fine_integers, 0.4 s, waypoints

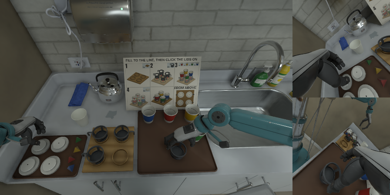R 329 -214 91, 0 0 -100, 18 98 0, 89, tips 15 -5 125, 24 99 126, 6 99 125. L 447 338 164, 0 0 -100, -100 0 0, 32, tips 15 -23 124, 23 -70 125, 6 -70 125. Base. Head -12 47. Camera 97 -17 676, 67 -14 -73, -21 -98 0
32899,-21365,9146,2775,31277,6,8945,1516,-543,12472,2404,9904,12575,608,9901,12550,44725,33798,16356,22190,-22230,-5,3215,1525,-2315,12415,2350,-7042,12517,640,-7017,12485,0,0,0,-2097,8202

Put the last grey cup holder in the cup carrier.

32933,-21282,7099,2792,31284,-3,8951,1514,-493,12471,2403,9900,12577,608,9810,12549,44734,33799,16357,22190,-22229,-4,3195,1523,-2302,12415,2347,-7050,12515,636,-7026,12481,-17,22,0,-2095,8189
